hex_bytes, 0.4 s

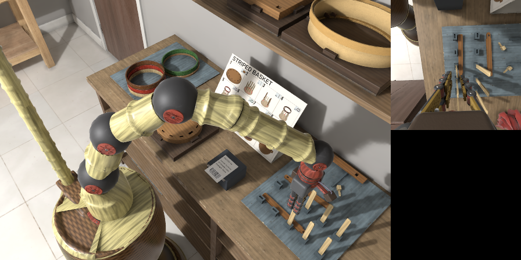R 307 1035 536, 0 100 0, 77 0 63, 22. Base. Camera 1223, -2 77 64, 100 3 0

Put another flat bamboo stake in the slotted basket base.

802804848800800800D55800800800
